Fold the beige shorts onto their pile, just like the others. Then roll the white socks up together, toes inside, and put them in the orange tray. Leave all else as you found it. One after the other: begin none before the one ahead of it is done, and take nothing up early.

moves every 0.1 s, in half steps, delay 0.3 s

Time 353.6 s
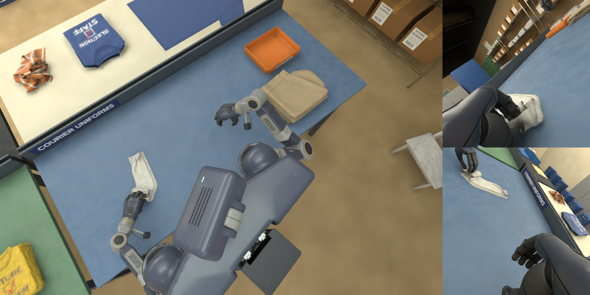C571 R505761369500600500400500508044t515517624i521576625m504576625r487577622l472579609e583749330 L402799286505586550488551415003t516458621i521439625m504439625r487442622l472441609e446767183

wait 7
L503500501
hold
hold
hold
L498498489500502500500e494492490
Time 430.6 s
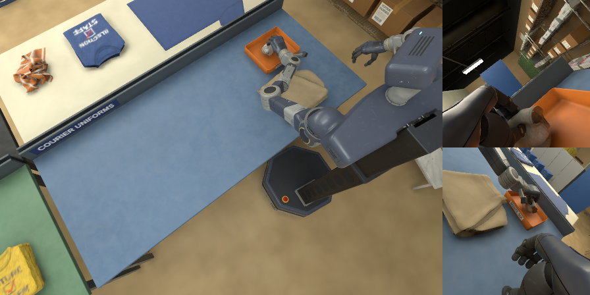C571 R679761456500600500409500541044t515517624i521576625m504576625r487577622l472579609e739749392 L575785507476576560526565428005t518460623i521439626m505440625r488445622l473444609e556743391

L501504490495500499500
L504506491495500499500
L502506492494500497500
L502506492494500497500
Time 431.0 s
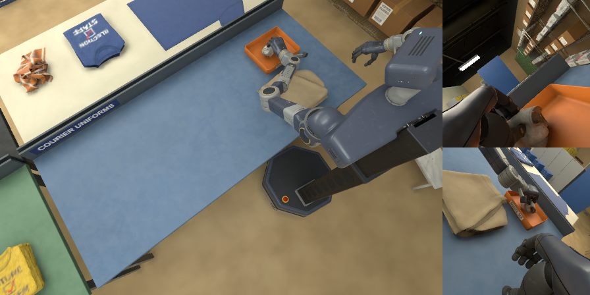C571 R679761456500600500409500541044t515517624i521576625m504576625r487577622l472579609e739749392 L576787505477579556528561426005t518460623i521439626m505440625r488445622l473444609e555743391

L501506490494500497500
L502506492494500497500
L500506493494500497500
L500506493494500497500
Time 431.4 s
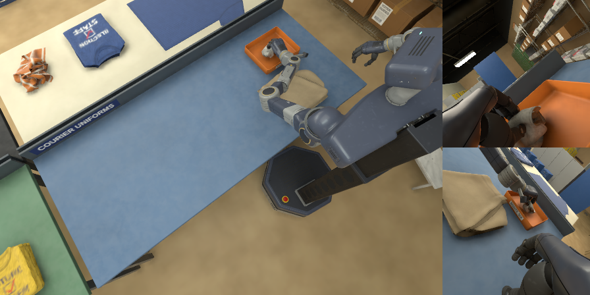C571 R679761456500600500409500541044t515517624i521576625m504576625r487577622l472579609e739749392 L577789504479583552529556423005t518460623i521439626m505440625r488445622l473444609e555743390

L500506493492500498500
L500508493492500498500
L501508495492500498500
L501508495491500496500
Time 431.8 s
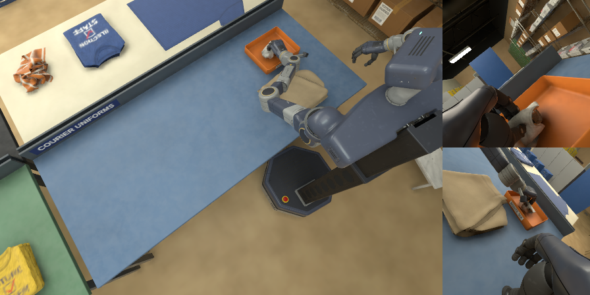C571 R679761456500600500409500541044t515517624i521576625m504576625r487577622l472579609e739749392 L577791503480586548530552420005t518460623i521439626m505440625r488445622l473444609e554743391

L500508496491500496500r500501499
L500508496491500496500m500506498
L500508496491500496500
L500508496488500495500e503488510
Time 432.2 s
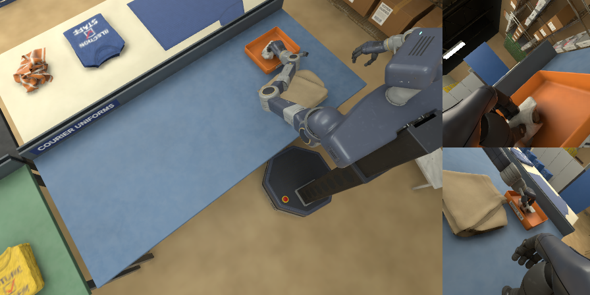C571 R679761456500600500409500541044t515517624i521576625m504576625r487577622l472579609e739749392 L577793502482589542531545416005t518460623i521439626m505440625r488445622l473444609e555743391

L499510498488500495500r500501500l500501500e504486511
L499506498491500496500
hold
L498500497
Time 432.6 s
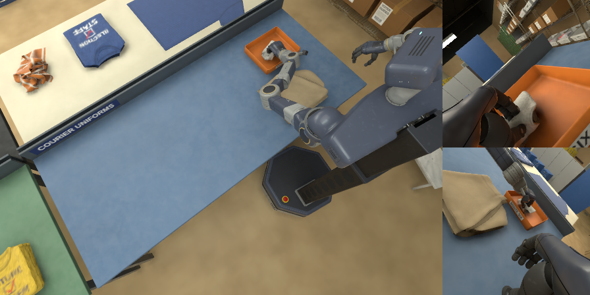C571 R679761456500600500409500541044t515517624i521576625m504576625r487577622l472579609e739749392 L577795501485593534532537413005t518461623i521439626m504441625r488446622l473444609e556741393

hold
hold
hold
L499500498495500499500t499483493l500499500
L500500496488500495500t498492497i500508498m500502499r500497500l499496500
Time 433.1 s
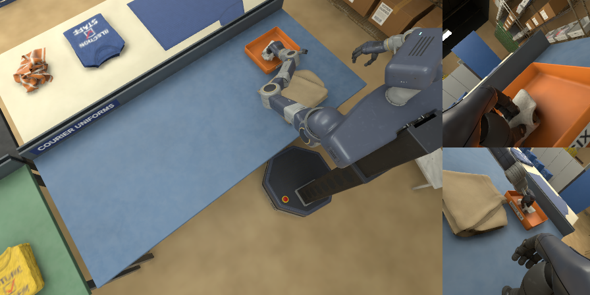C571 R679761456500600500409500541044t515517624i521576625m504576625r487577622l472579609e739749392 L578796501486594532532535412005t518461623i521439626m504441625r487446622l473445609e556740393

L500498496487500494500t497504500i500500499m500498500r500492500l500494500
L500498496488500495500t497508501i500498500m500496500r500492500l500494500
L500498496491500496500t497511501i500494500m500494500r500490500l500493500
L501498497491502496500r500495500l500493500
